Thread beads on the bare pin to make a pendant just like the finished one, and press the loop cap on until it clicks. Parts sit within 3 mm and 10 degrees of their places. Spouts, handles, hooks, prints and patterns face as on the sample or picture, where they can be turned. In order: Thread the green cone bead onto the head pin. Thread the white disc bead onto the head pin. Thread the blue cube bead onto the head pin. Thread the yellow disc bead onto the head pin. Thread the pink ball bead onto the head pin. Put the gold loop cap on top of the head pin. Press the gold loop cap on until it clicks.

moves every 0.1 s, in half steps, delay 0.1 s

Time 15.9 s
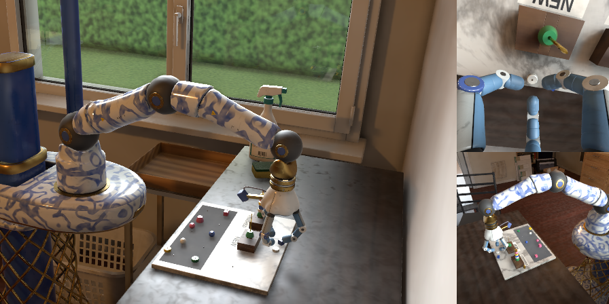C522 R542670533499600501558500581028t500478632i519511633m481511633e471589567

hold
hold
R500506500
R500514500
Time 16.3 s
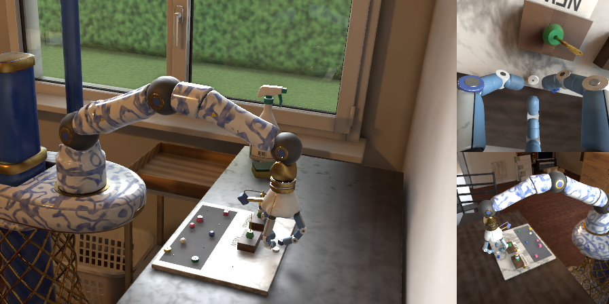C522 R543671533499600500556501583028t500478632i519511633m481511633e471589567

R502518501
R500516500
R499516502
R500514500
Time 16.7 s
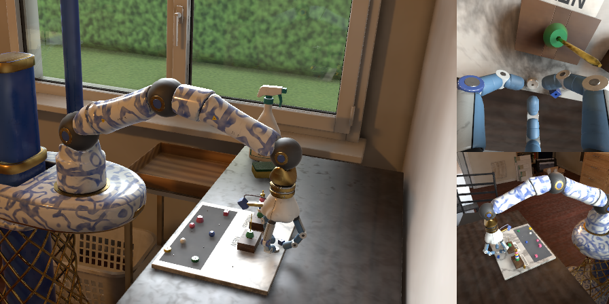C522 R543674533499600500556501583028t500478632i519511633m481511633e472590567

R500512500
R500508500
R500504500
R500502500
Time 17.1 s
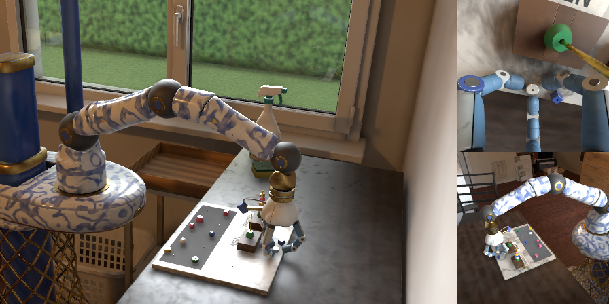C522 R543677533499600500556501583028t500478632i519511632m481511632e472591566

hold
Rt500503500i498499500m502499500
Rt500505500i496498500m504498500
Rt500505500
Rt500504500i496498500m504498500
Rt500503500i496498500m504498500
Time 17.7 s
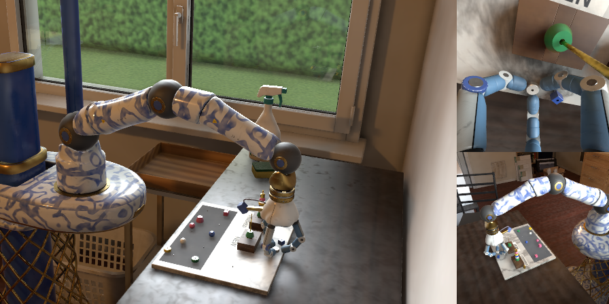C522 R543677533499600500556501583020t500483632i516509632m484509632e472591566

Rt500503500i496498500m504498500
Rt500499500i499499500m501499500
Rt500501499i497498498m503498498
Rt500502498i497498497m503498497
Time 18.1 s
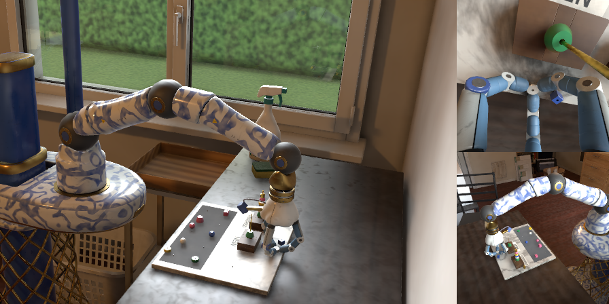C522 R543677533499600500556501583015t500484632i514508632m487508633e472591566

Rt500504498i496498497m504498497
Ri496498498m504498498
hold
hold
